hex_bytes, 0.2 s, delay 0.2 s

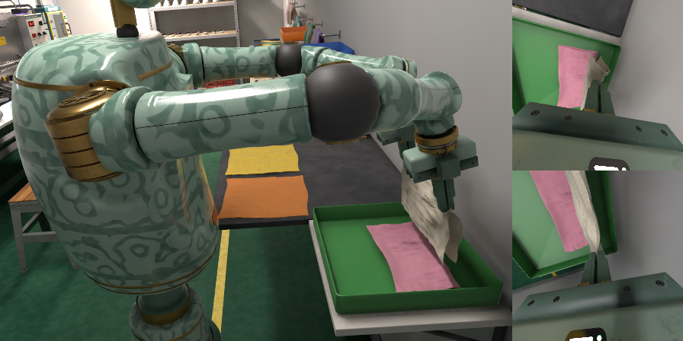R 326 396 658, 23 97 0, 97 -23 2, 2. L 323 395 841, 24 97 1, 97 -24 2, 2. Base. Camera 583, -3 42 91, 100 7 0

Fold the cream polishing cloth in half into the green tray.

8018798C36D680D809FFF7F68768CC6D57FC7F8FFF800800800
